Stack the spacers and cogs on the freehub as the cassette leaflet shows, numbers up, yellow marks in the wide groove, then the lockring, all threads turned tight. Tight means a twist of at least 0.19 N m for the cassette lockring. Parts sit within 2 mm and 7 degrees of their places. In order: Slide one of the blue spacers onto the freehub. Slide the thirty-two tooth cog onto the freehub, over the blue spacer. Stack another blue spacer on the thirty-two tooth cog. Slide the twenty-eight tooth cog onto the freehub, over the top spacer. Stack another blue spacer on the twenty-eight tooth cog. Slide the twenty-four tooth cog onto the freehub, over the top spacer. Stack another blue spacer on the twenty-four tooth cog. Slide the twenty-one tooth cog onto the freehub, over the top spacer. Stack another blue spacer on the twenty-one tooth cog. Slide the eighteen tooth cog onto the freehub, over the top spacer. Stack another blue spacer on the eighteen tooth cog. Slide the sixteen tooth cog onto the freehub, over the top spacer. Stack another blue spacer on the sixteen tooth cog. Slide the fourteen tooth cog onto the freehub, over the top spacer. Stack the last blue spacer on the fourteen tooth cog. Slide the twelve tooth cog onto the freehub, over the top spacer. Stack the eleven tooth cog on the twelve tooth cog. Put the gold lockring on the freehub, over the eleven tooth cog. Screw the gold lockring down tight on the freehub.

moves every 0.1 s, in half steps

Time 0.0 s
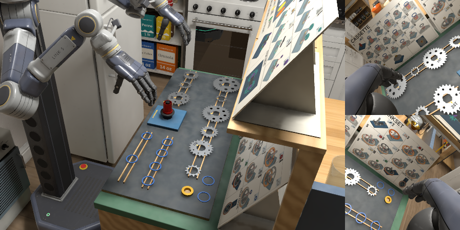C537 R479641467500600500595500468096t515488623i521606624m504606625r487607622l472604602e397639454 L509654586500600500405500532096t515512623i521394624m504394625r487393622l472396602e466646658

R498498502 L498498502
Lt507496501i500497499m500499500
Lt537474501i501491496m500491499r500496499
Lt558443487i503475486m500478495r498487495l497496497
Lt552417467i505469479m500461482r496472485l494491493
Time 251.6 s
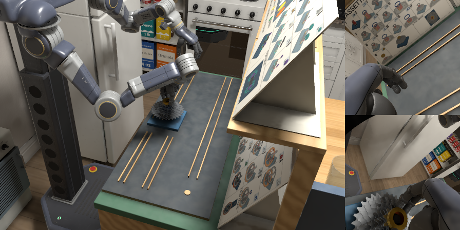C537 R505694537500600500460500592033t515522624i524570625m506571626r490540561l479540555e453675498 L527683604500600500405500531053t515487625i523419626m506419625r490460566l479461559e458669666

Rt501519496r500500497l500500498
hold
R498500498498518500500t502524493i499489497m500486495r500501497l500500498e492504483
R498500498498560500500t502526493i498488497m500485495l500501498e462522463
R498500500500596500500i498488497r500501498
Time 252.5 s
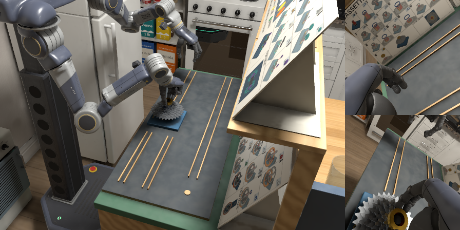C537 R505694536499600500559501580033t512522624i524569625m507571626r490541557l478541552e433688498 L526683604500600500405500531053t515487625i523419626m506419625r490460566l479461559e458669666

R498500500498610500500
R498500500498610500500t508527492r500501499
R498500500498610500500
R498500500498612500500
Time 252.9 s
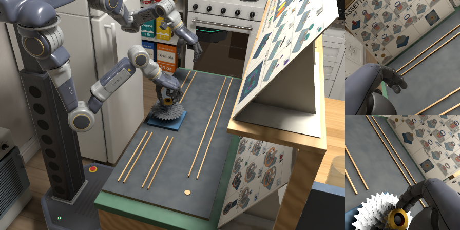C537 R505694536500600500600500510033t513522624i523569625m507571626r490542556l478542551e426692505 L526683604500600500405500531053t515487625i523419626m506419625r490460566l479461559e458669666

R498500502500612502500
R498500502500600500500
R498500502498570500500
R498500502498544502500
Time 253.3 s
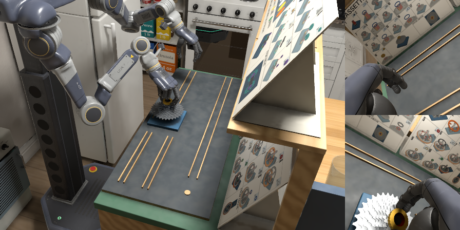C537 R505694536501600501582499443033t513522624i523569625m507571626r490543556l478542551e433690511 L527683604500600500405500531053t515487625i523419626m506419625r490460566l479461559e458669666

R498500502500536502500t509527492m498484494
R498500500500534502500e521490527
R500498502500534502500e505496557
R502498502500536502500e492496582
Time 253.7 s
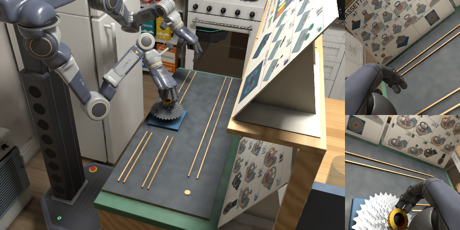C537 R505694536501600500564499423033t514522624i523569625m505571626r490543556l478542551e436688518 L526683604500600500405500531053t515487625i523419626m506419625r490460566l479461559e458669666

R500498502500540502500e486490593
R500498502500544502500e488482595
R500500502502548500500e494474592
R500500502502548500500e499468585
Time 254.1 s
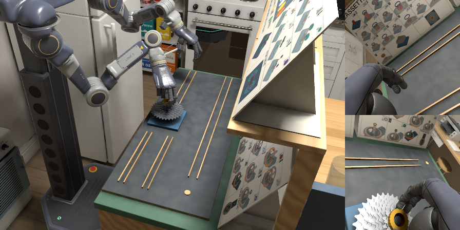C537 R505694536501600500535500406033t514522624i523568625m505571626r490543556l478542551e433685538 L526683604500600500405500531053t515487625i523419626m506419625r490460566l479461559e458669666

R498500502500540502500t505517496i500494499m500491497e503466569
R499500504500522502500t501503500i500499500m500498500
Rt500499500i500501500m500501500e499488522
R498500502502496500500t501497500i500502500m500503500
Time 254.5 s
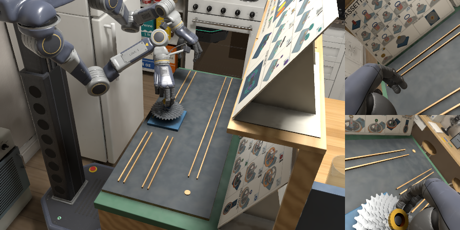C537 R505694536501600499517499401035t513520625i523569625m505571626r490543556l478542551e433681547 L527683604500600500405500531053t515487625i523419626m506419625r490460566l479461559e458669666

R498500504502474502500t501500500i500501500m500501500e478504511
R498500502502434502500t501499500i500501500m500502500e456522494
R496500501502404500500t500496500i500505500m500504500r500499502l500499501
R494500499500394500500t501497500m501504500r500498506l500500503
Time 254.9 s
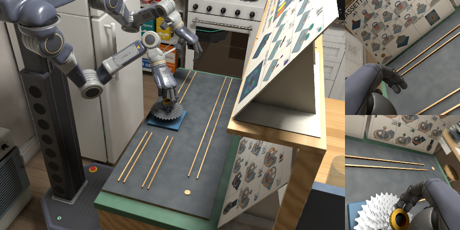C537 R505694537500600501558501418039t514519624i523572625m505574626r490542556l478542551e425686545 L527683604500600500405500531053t515487625i523419626m506419625r490460566l479461559e458669666

R496500498500392500500r500498506l500499503
R498500498502392500500r500498504l501498506
R498500500502392500500r500500504
R498500500502392498500r500500504l500500503
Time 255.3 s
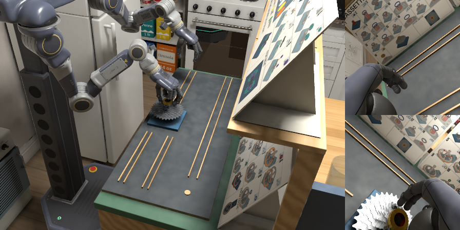C537 R505694536499600500597501477045t515517624i523576625m506577626r490540562l478540556e420692533 L526683604500600500405500531053t515487625i523419626m506419625r490460566l479461559e458669666

R498498500502390498500t500501500l500500502
R496498499502390500500r500500502
R498500500502392500500
R498500500502392500500l501500501
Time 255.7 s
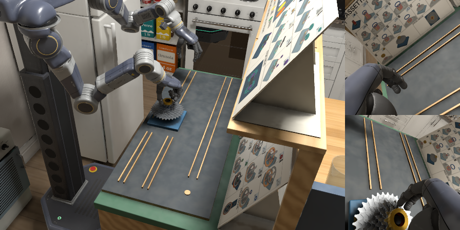C537 R505694537500600499576501565044t515517624i523576625m506577626r490540566l478539559e428690529 L526683604500600500405500531053t515487625i523419626m506419625r490460566l479461559e458669666

R498498498502402500500
R498496498502430500500e557474495
R496498499502452500500
R496498499500460500500e528490467
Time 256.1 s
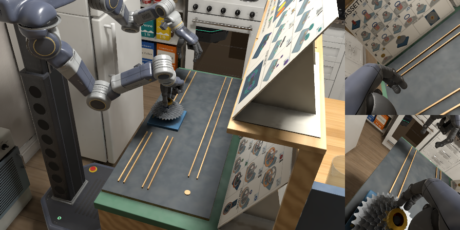C537 R505694537500600500529500596044t515517624i523576625m506577626r490540566l479539559e440685528 L527683604500600500405500531053t515487625i523419626m506419625r490460566l479461559e458669666

R498496498500462500500e523494430
R498500498500462502500e522494420
R498500498500454500500e527484417
R498500500502444500500e533472412
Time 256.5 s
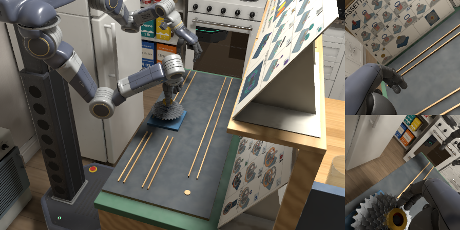C537 R505694537500600499497501600044t515517624i523576625m506577626r490540566l479539559e446683511 L526683604500600500405500531053t515487625i523419626m506419625r490460566l479461559e458669666

R496500499502440500500e539460416
R496500498500448500500t500505500i501496500m500494499e534460438
R496500498500472500500
Rt500505500
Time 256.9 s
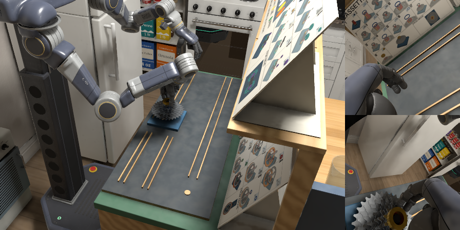C537 R505694536500600499462501592038t515521624i524573625m506573625r490540566l479539559e452676498 L527683604500600500405500531053t515487625i523419626m506419625r490460566l479461559e458669666

Rt500504500i500496500m500495500
Rt500499500i500496500m500501500
Ri500496500m500501500
Rt501509499i499498500m500497499
Rt501518496i499495499m500492498r500500497l500500497
Rt501516497i499496499m500493499
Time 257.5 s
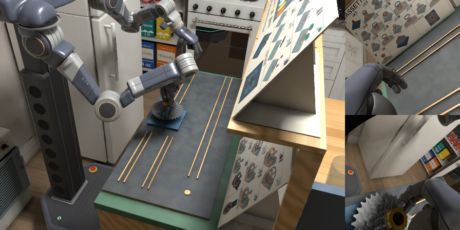C537 R505694537500600500462500592035t515522625i524570625m506571625r490540565l479540559e452676499 L527683604500600500405500531053t515487625i523419626m506419625r490460566l479461559e458669666

Ri499494498m500493498r500500497
Rt502517496i499493498m500491497r500500497l501500498
Rt502519495i499492498r500500497l501501498
Rm500490497l501501498
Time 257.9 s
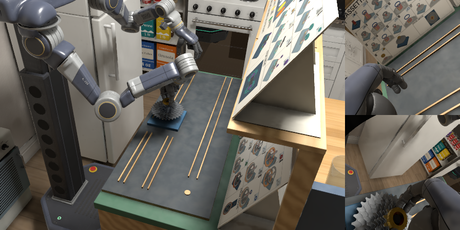C537 R505694537500600500462500593034t515523624i524570625m506571625r490540561l479540555e452676499 L527683604500600500405500531053t515487625i523419626m506419625r490460566l479461559e458669666

R498500498500518500500t502520495r500500497l500500498e491506489
R496500499500560500500l500500498
R496500499500596500500t503522494i498490498m499488496r500501497l500500498
R498500500500610500500t505525493i498490498m499486495l500501498
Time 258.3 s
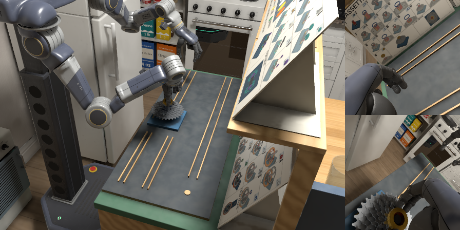C537 R505694536499600500512500599033t512523624i524570625m506572626r490540558l479540553e444682498 L526683604500600500405500531053t515487625i523419626m506419625r490460566l479461559e458669666

R498500502500612500500t506526493i498489498
R498500502498610500500r500501499l500501499
R500500500498610500500t507526492i499490497l500501499
R500500500498612500500
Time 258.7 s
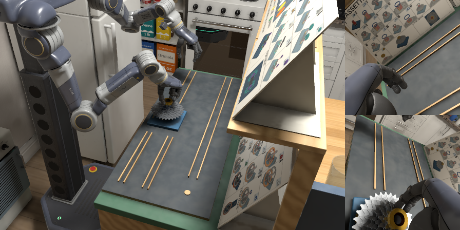C537 R505694536499600500575501566033t512522624i524569625m506571625r490541557l478542551e430691504 L526683604500600500405500531053t515487625i523419626m506419625r490460566l479461559e458669666

R498500500498612500500t508526492r499501499
R498500502498612500500
R498500502498612500500
R498500502498612500500
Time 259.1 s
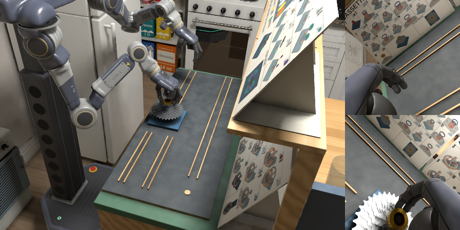C537 R505694536499600501597501477033t511523624i525569625m506572625r490542556l478542551e427692510 L526683604500600500405500531053t515487625i523419626m506419625r490460566l479461559e458669666

R498500502498604500500
R500498502500586500500t512526493m499485495r500501499
R498498500500562500500
R498500500500532500500t516526493i497491498m499484494
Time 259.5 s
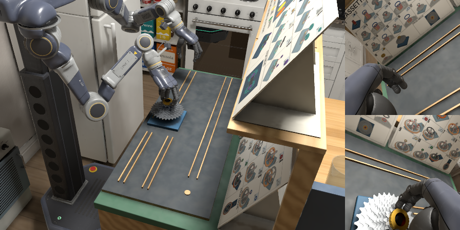C537 R505694537501600500571500430033t510523624i525568625m506573626r490543556l478542551e435689516 L527683604500600500405500531053t515487625i523419626m506419625r490460566l479461559e458669666

hold
R496500498500504502500
hold
Rt514526492i498490497
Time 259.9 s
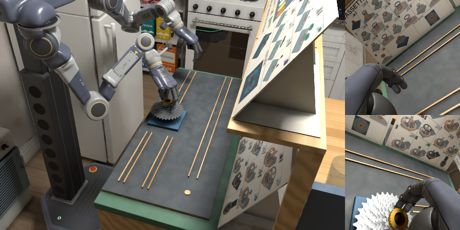C537 R505694537500600500570500428033t512523624i524569625m506573626r490543556l478542551e436689517 L526683604500600500405500531053t515487625i523419626m506419625r490460566l479461559e458669666

R500500498500508500500
R500498498500522500500e503496527
R500500500502528500500e496496550
R500500500500518500500
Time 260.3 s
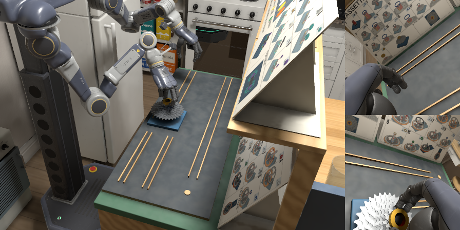C537 R505694537500600500560500420032t520524624i524569625m506572625r490543556l478542551e436688522 L527683604500600500405500531053t515487625i523419626m506419625r490460566l479461559e458669666

hold
Rt502523493
R494500497t498522494m500484494
R494500497502508500500t497526492i498489498m500482493e496500518
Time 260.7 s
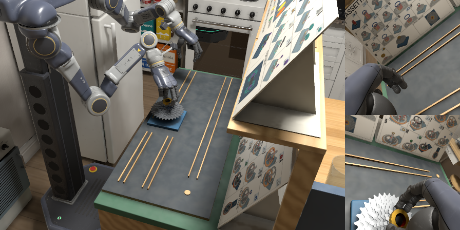C537 R505694537500600500558500419030t523525624i524568624m505572625r490543556l478542551e436688523 L527683604500600500405500531053t515487625i523419626m506419625r490460566l479461559e458669666

R496498498502522500500t496527491i498488497e492496547
R494500497500526500500m500481492e491492557
R492500497500516500500i498489497
L496498498500500500500
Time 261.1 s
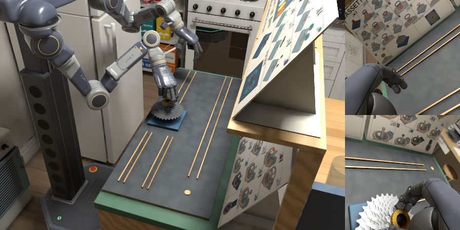C537 R506694537501600500548499412030t519526624i523567625m506573626r490543556l478542551e434687532 L527683604500600500405500531053t515487625i523419626m506419625r490460566l479461559e458669666

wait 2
Rt500517496i499494499m500487496
Rt500503500i500499500m500498500
Rt500499500i500501500m500501500
Rt500498500i500502500m500503500
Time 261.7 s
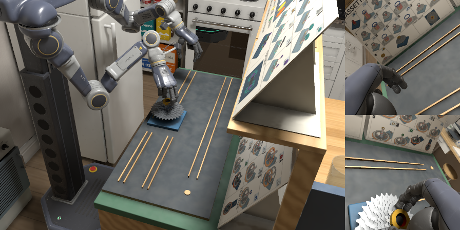C537 R505694537501600500547500412033t519524625i524569625m506574626r490543556l478542551e434687532 L527683604500600500405500531053t515487625i523419626m506419625r490460566l479461559e458669666

R495502495500502502500t500497500i499503500m500504500
Rt499493500i499506500m500506500r500499501l500499501
Rt497489500i499511500m500506500r500499502
Rt495489499m500503499r500499505l501498505
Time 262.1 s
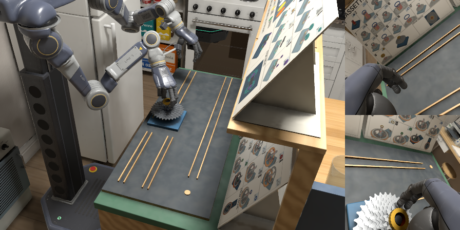C537 R505694536500600500547500412045t519517625i523575625m506579626r490542557l478541551e434687532 L526683604500600500405500531053t515487625i523419626m506419625r490460566l479461559e458669666

Rt497495499i500505500r500499504l500499503
Rr500499507l501499506
Rt500502500
Rr500499505l501499504
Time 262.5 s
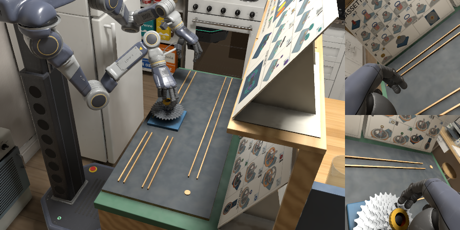C537 R505694537500600500547500412053t516513624i523580625m506580625r490541564l479540558e434687532 L527683604500600500405500531053t515487625i523419626m506419625r490460566l479461559e458669666

Rr500500502
hold
hold
R496480498t499500500e501492522
R495458495t499496500i501504500m500505500e501486542
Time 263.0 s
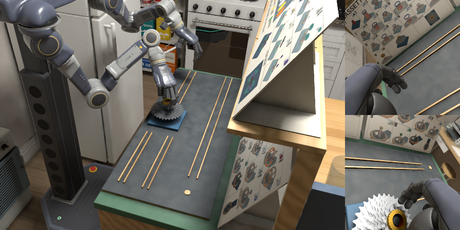C537 R505691536500600500547500412052t515513624i523580625m506580625r490540566l479539559e434686534 L527683604500600500405500531053t515487625i523419626m506419625r490460566l479461559e458669666

R482446486500494500500t499491500i501509500m500509500e494486544 L496498499
R468444470500490500500e486494534
R450446449500484500500t500494500i500505500e477502519
R438452436500480500500e475506509
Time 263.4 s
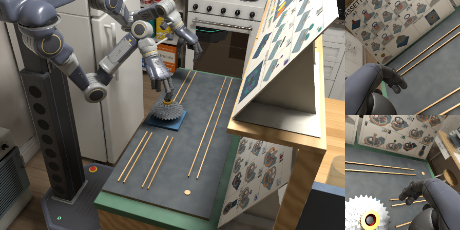C537 R497679528500600501555500416070t515505624i524589625m506589625r490540566l479539559e431685541 L526683604500600500405500531053t515487625i523419626m506419625r490460566l479461559e458669666

R436456433500480500500e479506507
R439458438498480500500e488500513
R452466451498484500500e496496514
R466478467500490502500e502494512
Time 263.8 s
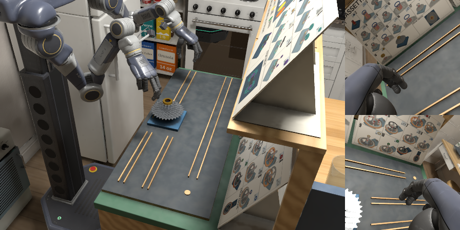C537 R485671516501600501566500425070t515504624i524589625m506589625r490540566l479539559e427685543 L526683604500600500405500531053t515487625i523419626m506419625r490460566l479461559e458669666

R482490484500496502500e503496506
R493496493
hold
hold
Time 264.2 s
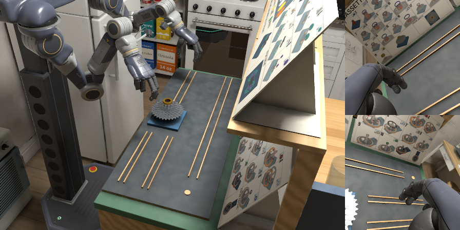C537 R484670515500600500566500425070t515504624i524589625m506589625r490540566l479539559e428685544 L527683604500600500405500531053t515487625i523419626m506419625r490460566l479461559e458669666

hold
hold
hold
hold
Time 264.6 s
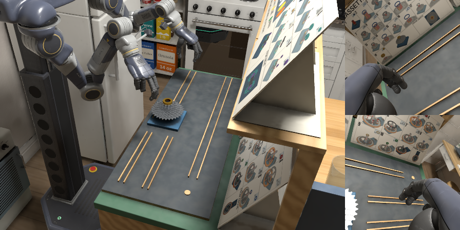C537 R484670515500600500566500425070t515504624i524589625m506589625r490540566l479539559e428685544 L526683604500600500405500531053t515487625i523419626m506419625r490460566l479461559e458669666

hold
hold
hold
hold
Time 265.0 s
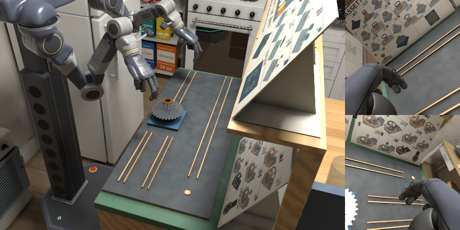C537 R484670515500600500566500425070t515504624i524589625m506589625r490540566l479539559e428685544 L526683604500600500405500531053t515487625i523419626m506419625r490460566l479461559e458669666

done
